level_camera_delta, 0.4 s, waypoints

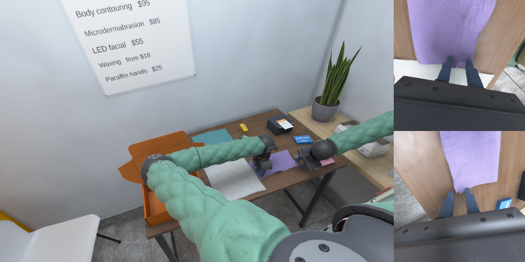R 453 826 650, -11 91 41, -24 -42 87, 24. L 241 834 622, 0 100 1, 27 1 -96, 30. Base. Camera 856, -7 64 77, 99 12 0

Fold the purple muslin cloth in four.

R500481499490499498504 L500481501499500500505 B500500500
